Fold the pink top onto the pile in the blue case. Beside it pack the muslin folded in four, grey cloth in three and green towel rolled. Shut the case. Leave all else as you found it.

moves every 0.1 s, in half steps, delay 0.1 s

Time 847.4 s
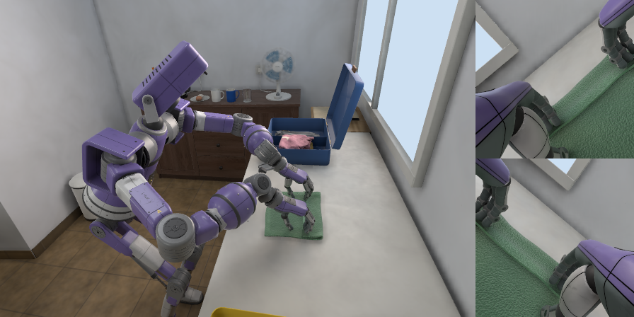C529 R538663422515599497599485493037t515521624i521573625m504573625r488573621e452621373 L547663462515599497407515535037t515479624i521427625m504427625r488426621e494619545

R507500498501500503500t500485500 L507502498501500504500t500510500
R507502498501500504500 L507502498t500508500
R507502498 L507502498501500503500
R507500498501500503500t499498500 L506502500501500503500t500504501
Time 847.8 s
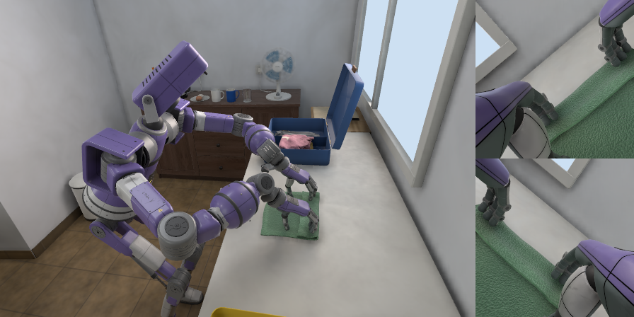C529 R540663422512599497599488493062t516505624i521583625m504582625r488583621e453620373 L548663462512599497407512535057t515490624i521418625m504418625r488417621e494619544

R507500498501500503500t499506500i500497500m500499500r500496500 L506502500
R507500498t499516500i500493500m500496500r500494500 L506502500499500502500
R506502500499500502500t500525498i500488499m500494499 L507502498499500502500t499501500
R504500499t501522497i500489499m500493499r500495500 L504502499t499496500i500503500m500501500r500505500
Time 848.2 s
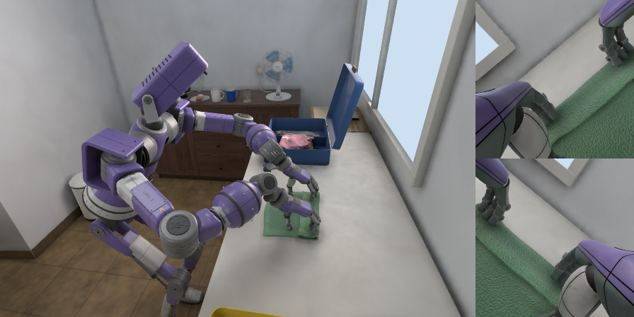C529 R541663421510599498599490493043t516519624i521575625m504579625r488578621e454620375 L550663461510600498407510535060t516493625i521418625m504418625r488417621e495619542

Rt500512498i500492499m500492499r500492500 L502502501500500500500t500487499i500507500m500503500r500506500
Rt500502500m500493500r500491500 Lt501479498i499510499m500505499
Rt499497501i500498500m500495500r500492500 Lt501482498i500510499m500507499r500505500
Rt499496501m500497500r500494500 Lt500491499m500507500r500507500
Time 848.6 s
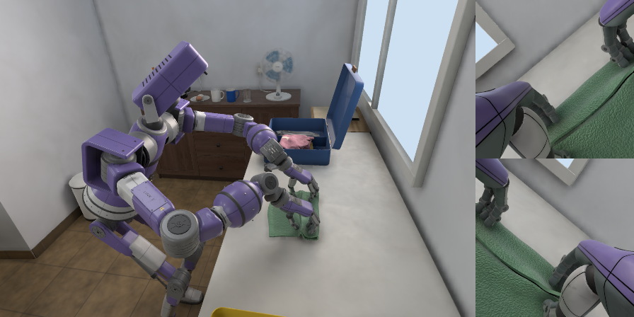C529 R541663421510600498599490493025t516529623i521567624m504570625r488568621e454619375 L550664461509600498407510535035t516475623i521427624m504423624r488423621e495619542

Rr500496500 Lt500499500i500504500m500506500r500508500
Rt500497501i500500501m500498501r500497500 Lm500504500r500507500
Lt499503500m500503500r500505500
Rr500498500 Lt499502501r500504500
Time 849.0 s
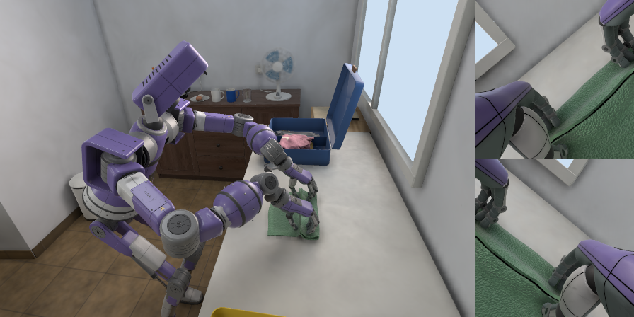C529 R541663421510599498599490493027t515525624i521567625m504568625r488564621e454619375 L550664461510600498407510535029t516474623i521431624m504429625r488432621e495619542

Ri500499500m500499500r500498500 Lt499502501i500500501
Rm500499500r500498500 Lt500502501
Ri500499500 Li500501500m500502500r500502500
Rm500499500 Li500501500
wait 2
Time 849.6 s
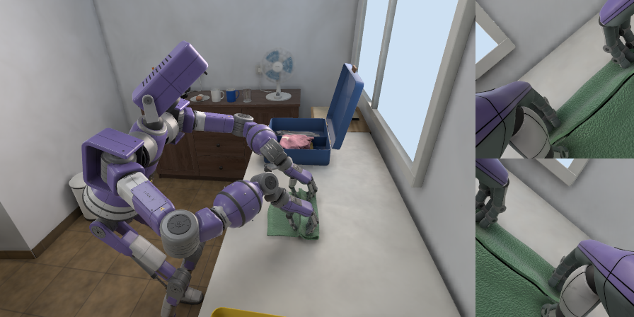C529 R541663421510599498599490493027t515525624i521566625m504566625r488561621e454619375 L550664461510599498407510535030t515476624i521432625m504431625r488437621e495619542

Rr500499500 Lr500501500
hold
R500498500 L500498500
R499490502t500499500i500501500m500501500r500504500 L500488500i500499500r500497500
R497482501t500498500i500504500m500504500r500509500 L498478499t500501500i500498500m500498500r500493500
R491474501501500503500i500505500m500505500r500510500 L491472501501500503500t500501500i500497500r500492500
R484474503501500504500r500507500 L484472503t500501500
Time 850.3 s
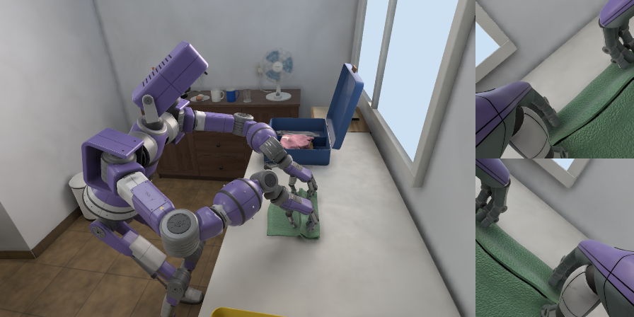C529 R540660421509600498599491493032t515523624i521570625m504570625r488568621e454618374 L549660461509600498407509535032t515477624i521430625m504430625r488431621e495617542

R475476505501500504500t500499500 L475476505501500504500
R470482508500500506500 L471484506502498507500
R467490506502500507500 L467490506502500507500e501486511
R466496508502500507500e491492489 L467496506502500507500
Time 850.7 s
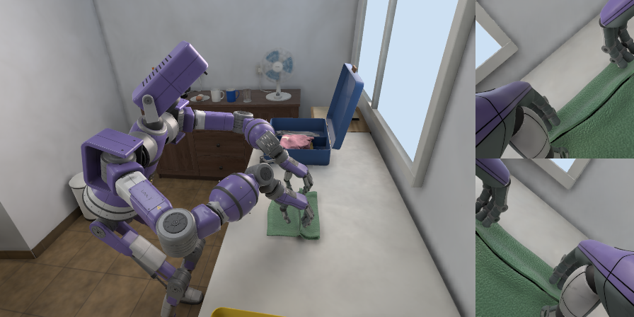C529 R534656423505600499600495493034t515523624i521571625m504571625r488572621e453617372 L543656463505600499406506534033t515477624i521429625m504429625r488428621e495615544

R464502508e489494488 L464500508
R465502510501500504500 L464502508501500504500
R464506508502500507500 L463506510501500504500
R467504506 L469506507501500504500
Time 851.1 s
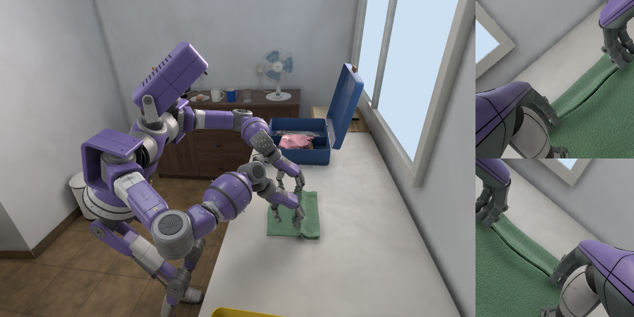C529 R527657424502600500600498493034t515522624i521571625m504571625r488572621e451616370 L536657464502600499406502534033t515477624i521429625m504429625r488428621e494615547

R473506506 L473506506501500504500
R480506504499500502500 L480504504501500504500
L489502501
hold
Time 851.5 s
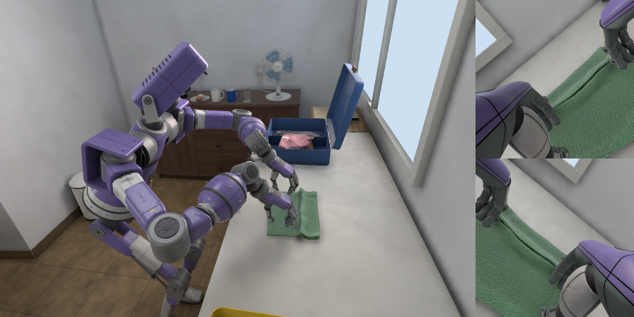C529 R523658425501600500600499493034t515522624i521571625m504571625r488572621e449617369 L531657465500600500406500534033t515477624i521429625m504429625r488428621e494615548

hold
hold
R506506500 L506508502501500498500
R513514500499498497500 L510516503499500496500
R517520499 L512522502
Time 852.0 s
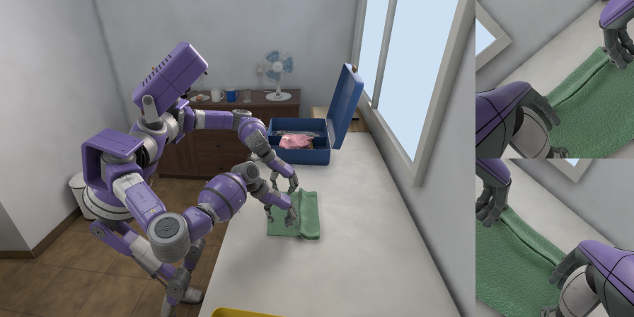C529 R523658425500600500600499493034t515522624i521571625m504571625r488572621e449617369 L532658465501600500406501534033t515477624i521429625m504429625r488428621e494616548

R516518497501500498500 L513520498
R509516497 L509516497
R503514499 L504512499
R500512500 L500512500
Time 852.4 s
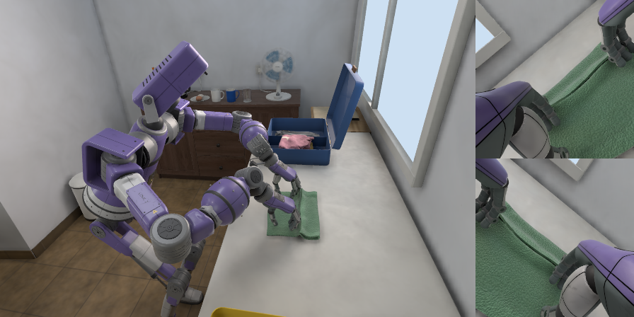C529 R526662425502600500600498493034t515522624i521571625m504571625r488572621e449619370 L534662465502600500406502534033t515477624i521429625m504429625r488428621e493618548

R499510502 L500512500
R500508500
R500504500
hold
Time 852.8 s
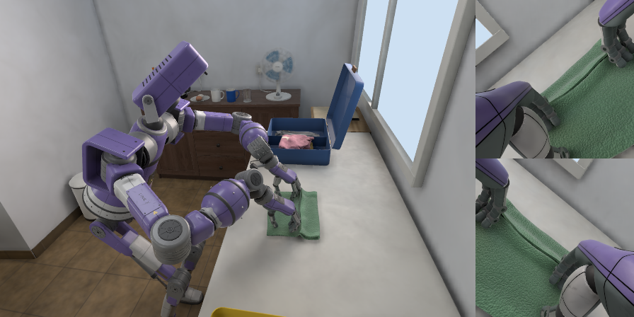C529 R526664425502600500600498493034t515522624i521571625m504571625r488572621e449620370 L534664465502600500406502534033t515477624i521429625m504429625r488428621e493619548

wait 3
R500502500 L500502500
R500506500 L500506500
R500508500 L500508500
R500508500 L500508500
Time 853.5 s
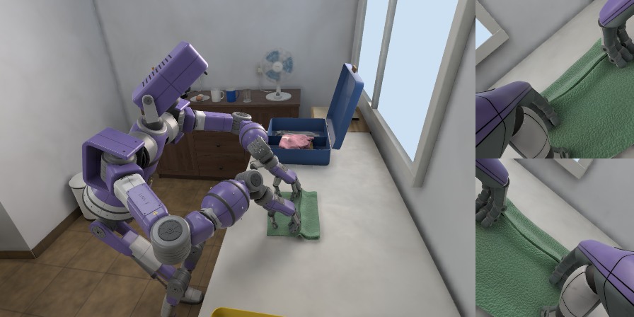C529 R526664425502600500600498493034t515522624i521571625m504571625r488572621e449620370 L534664465502600500406502534033t515478624i521429625m504429625r488428621e493619548

R500508500
R500508500 L500508500m500499501
hold
Rt500500501
Rm500501500
hold
R500510500 Lt500501501
Li501500501
Rt500504500i500498500m500498500r500498500 Lt500498500i501502500m500502500r500502500
Rt500506499i500495500m500496500r500495500 Lt500495500i500505500m500505500r500505500
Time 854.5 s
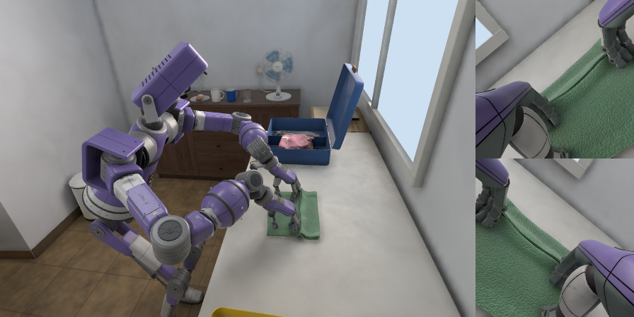C529 R526664425502600500600498493034t515523625i521571625m504571625r488571621e449620371 L534664465502600500406502534033t515477625i521429626m504429625r488429621e493619548

R501508498t500507499m500495500 Lt500494500i500506500
Ri500495500m500496500r500495500 Li500505500m500505500r500505500
Ri500495500m500496500r500495500 Lt501495500i500506500m500505500r500505500
Rt500503500i500495500m500496500r500495500 Lt501495500i500506500m500505500r500505500
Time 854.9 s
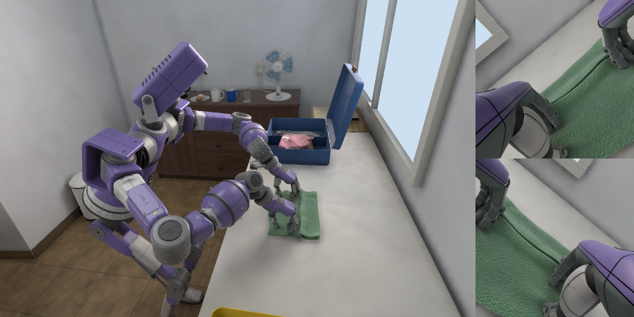C529 R526665425502600500600498493022t515528624i521565625m504566625r488565621e449620370 L534664465502600499406502534021t515472625i521436626m504436625r488435622e493619548

Ri500495500m500496500r500495500 Lt500495500i500506500m500505500r500505500
R500510500t500504500i500495500m500496500r500495500 Lt500494499i500506499m500505500r500505500
Ri500494500m500496500r500495500 Lt500494499i500506499m500505500r500505500
Rt500505500i500494500m500496500r500495500 Lt500495500i500506500m500505500r500505500
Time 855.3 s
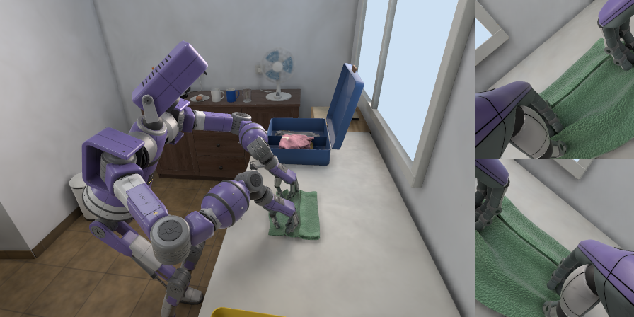C529 R526664425502600500600498493015t514530624i521559626m504561625r488558622e449620371 L534665465502600499406502534008t515466624i521443625m504442625r488442622e493619548

Rt501505500i500494500m500496501r500495500 Lm500504500r500505500
Rt501505500i500493499m500496500r500495500 L500510500t500495500i500505500m500505500r500505500
R498508499t501506500i500493499m500495500r500495500 Lt500493499i500506499m500505500r500505500
Rt501506500i500493499m500495500r500495500 L499510502t500496500i500506499m500505500r500505500
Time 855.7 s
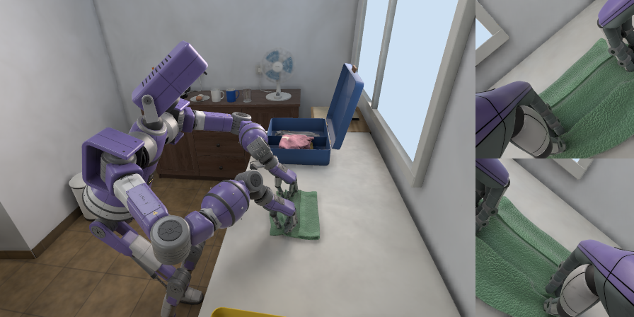C529 R526664425502600500600498493006t514534625i521553626m504555625r488552622e449620371 L534664465502600499406502534003t514465625i521448626m504446626r488448622e493619548

R501510498t501507499i500494498m500495500r500495500 Lt501496499m500501500r500505500
R501510498t501503499m500495500 L499510502t502481494i498510496m500505497
Rm500494500 Lt503468486i497518492m501509495
Rt501506499i499500500m500499499 Lt505459479i497523488m501512494
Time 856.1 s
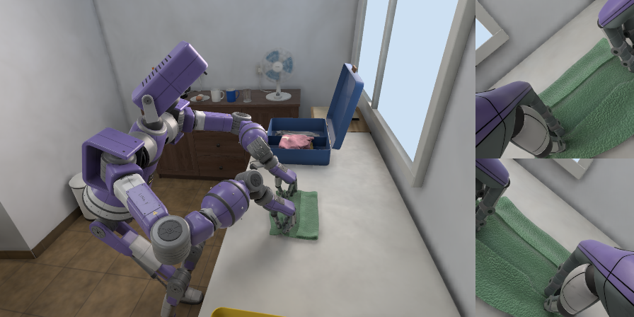C529 R526664425502600500600498493001t514534625i521549625m504551626r488547622e449620371 L534664465502600499406502534001t515464625i522448626m504448625r488453622e493619548

Rt502519494i499494497m500497497
R498508499t504532487i498486494m501493495
Rt505539480i498480490m501489494
R501508498t505533482i497484491
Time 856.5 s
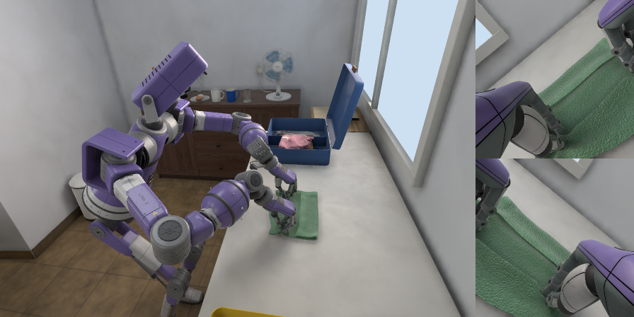C529 R526664425502600500600498493000t515544623i524546624m504551625r488547622e449620371 L534664465502600499406502534000t514462625i522448626m503449625r488453622e493619548

R501508498t505529484i495485492
Ri497483491
hold
R501510498t507529484
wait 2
L501510503
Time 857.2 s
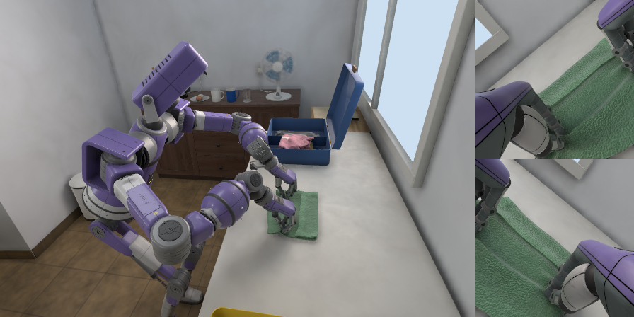C529 R526665425502600500600498493000t512545622i521546624m503551625r488547622e449621371 L534664465502600499406502534000t514462625i522448626m503449625r488453622e493619548

hold
R499508497
hold
hold
hold
hold
R501510496
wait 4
R501500498 L502500501
R501488496 L502490501503498499500
R503476497 L504478501
R503464499498500499500m502490495 L504466501
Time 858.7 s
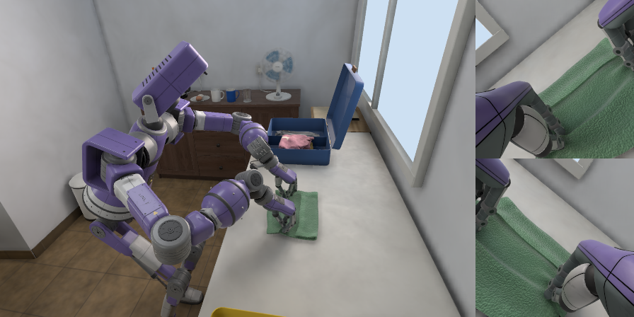C529 R526663425502600500600498493000t512549621i521545624m503550624r488547622e450619370 L535663465502600500406502533000t514462625i522448626m503449625r488453622e493618548

R500462500 L504462501
R502462501 L503462499
R503470499 L503468499501500498500
R502478501501500498500i498485492r500504500 L503478499
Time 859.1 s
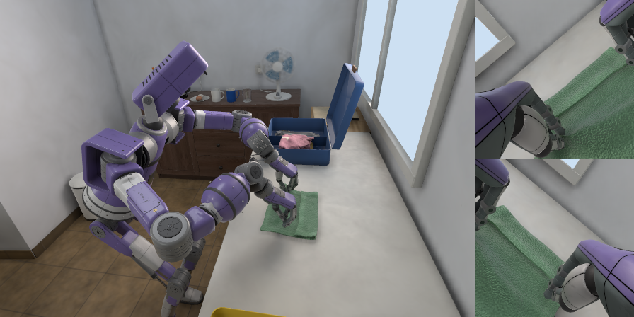C529 R527656425502600499600498493000t512549621i521545624m502550625r488547622e450617370 L535656465503600500406503533000t514462625i522448626m503449625r488453622e494616547

R500486500 L502488501
R501494498
Rt506518490i499489494m502492496
Rt504510495i500494497m502495498
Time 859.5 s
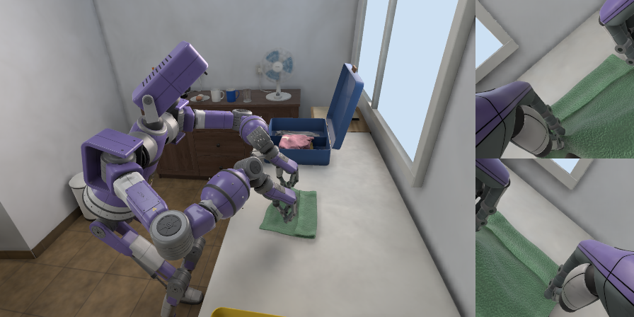C529 R527653425503600499600497493000t512549621i521545624m502550625r488551622e451616370 L535653465504600500406503533000t514462625i522448626m503449625r488453622e494614547

Rt503502498i502499500m501497499
Rt502494501i502503502m501500500
Ri501503501
R499502502t500495501m500500501
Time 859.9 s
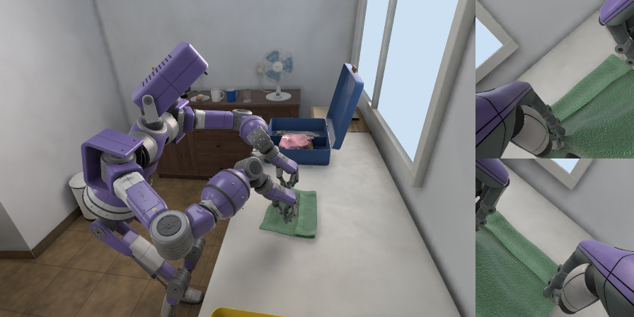C529 R527653424503600499600497493000t513547621i523547625m503551625r488551622e451616370 L535653465504600500406503533000t514462625i522448626m503449625r488453622e494614547

Ri501503501
Rm499500500
Ri502505502
hold
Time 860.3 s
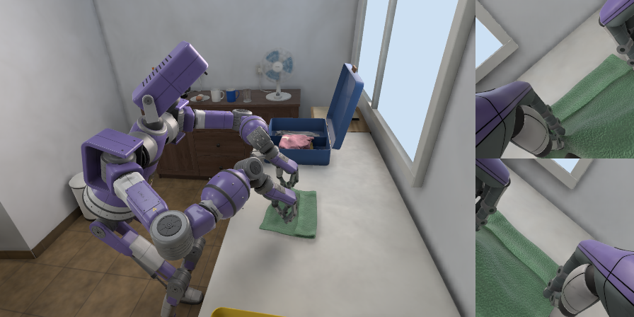C529 R527653425503600499600497493000t512545621i523546624m503551626r488551622e451616370 L535653465503600500406503533000t514462625i522448626m503449625r488453622e494614547

R497506501t500495501i502506502m499502500r500502500
R492518506t499488501i501510502m500509501r500508500
R484528510499498502500t499482501i501516501m500515501r499514501
R481530515501494504500t500483501i499516500m500514500r499514500
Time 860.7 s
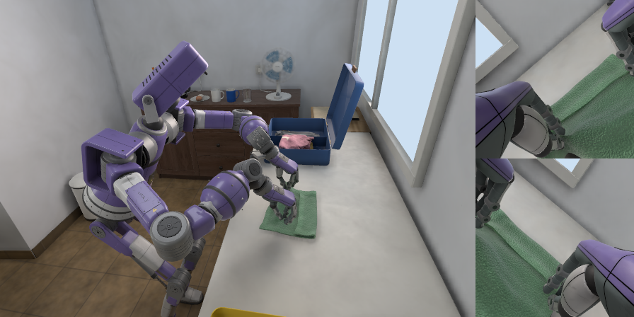C529 R525656426502600499600498494010t512534622i525557628m502559627r487559622e450618370 L535653465503600500406503533000t514462625i522448626m503449625r488453622e494614547

R483524516500494506500t501489501i499510498m501511499r500511500
R485518514501496504500i498507499r501506499
R491514510t502499501e500500500
R496514505m501500500
